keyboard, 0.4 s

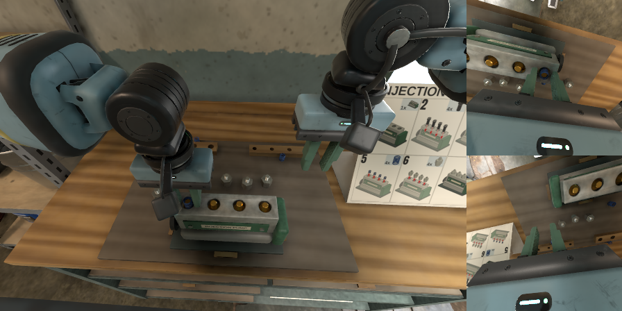R 145 261 217, 0 100 0, -100 0 4, 23. L -88 329 183, 1 100 0, -100 1 5, 28. Base. Head 3 48. Camera 471, 0 74 67, 100 0 0

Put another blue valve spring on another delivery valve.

L> a2 r14 w17 z3
